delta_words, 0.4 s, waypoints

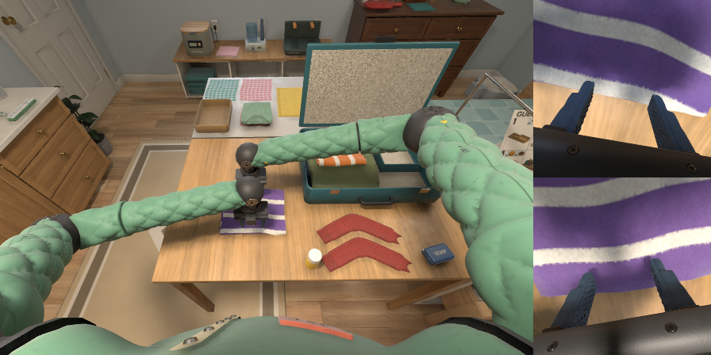R -63 766 529, 1 100 0, -100 1 -5, 61. L -58 767 386, 0 100 0, 100 1 2, 61. Base. Head 0 52. Camera 1621, -1 79 62, 100 1 0

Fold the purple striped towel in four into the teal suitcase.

R down 33 away 1 cw 1 L down 32 away 1 ccw 1 B500500500
